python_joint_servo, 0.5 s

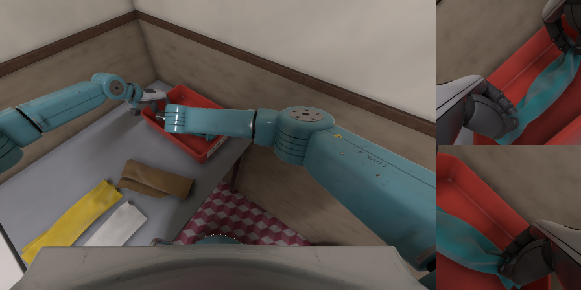R joints 74 -10 -94 64 30 -95 115, 532 50 46, 7 0 -100, 81 -58 5, 1, tips 14 40 123, 21 55 125, 4 57 124. L joints 71 42 -77 74 84 -40 -13, 609 211 61, 2 -7 -100, -77 64 -6, 0, tips 16 -42 123, 21 -56 125, 4 -54 124. Torso joints 292. Base. Head 0 57. Camera 144 0 554, 54 0 -84, 0 -100 0
right.servo_j([1.290, -0.171, -1.633, 1.119, 0.532, -1.655, 1.999])
right.gripper.move(0.001)
right.move_thumb(0.014, 0.040, 0.123)
right.move_index(0.021, 0.055, 0.125)
right.move_middle(0.004, 0.057, 0.124)
left.servo_j([1.244, 0.733, -1.345, 1.295, 1.461, -0.706, -0.235])
left.gripper.move(0.000)
left.move_thumb(0.016, -0.042, 0.123)
left.move_index(0.021, -0.056, 0.125)
left.move_middle(0.004, -0.054, 0.124)
torso.move(0.292)
base.move(0.000, 0.000, 0.000)
head.move(-0.001, 1.000)

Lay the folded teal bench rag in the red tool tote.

right.servo_j([1.254, -0.202, -1.650, 1.111, 0.510, -1.666, 2.033])
right.gripper.move(0.000)
right.move_thumb(0.016, 0.046, 0.121)
right.move_index(0.021, 0.050, 0.123)
right.move_middle(0.004, 0.056, 0.124)
left.servo_j([1.206, 0.713, -1.339, 1.249, 1.475, -0.677, -0.284])
left.move_thumb(0.017, -0.048, 0.121)
left.move_index(0.021, -0.052, 0.123)
left.move_middle(0.004, -0.054, 0.123)
